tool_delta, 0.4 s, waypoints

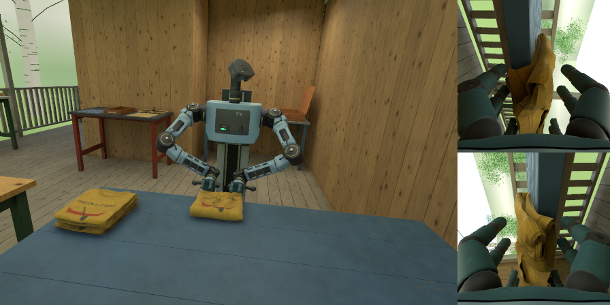R -75 527 1030, -6 9 -99, 1 100 9, 75, tips 18 -46 131, 19 46 131, -19 46 131, -19 -45 131. L 57 528 1014, -16 9 -98, -1 -100 -9, 75, tips 18 46 131, 19 -46 131, -19 -45 131, -19 45 131. Base. Camera 533, 2 29 96, 100 -6 0

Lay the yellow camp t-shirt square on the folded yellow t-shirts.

R499491493500502500501t500500500i500500500m500501500r500500500 L500509493500502500501t500500500m500500500r500500500 B500500500
